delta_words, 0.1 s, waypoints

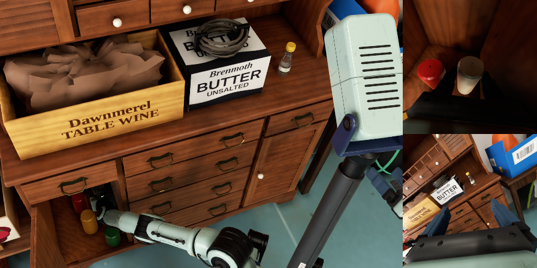R 546 907 591, -35 14 93, 88 37 28, 94. L -327 1626 917, -31 53 79, 93 0 37, 59. Camera 1763, 6 79 61, 100 -7 0

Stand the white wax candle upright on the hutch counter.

R up 1 L up 6 near 4 tipaway 0 close 10
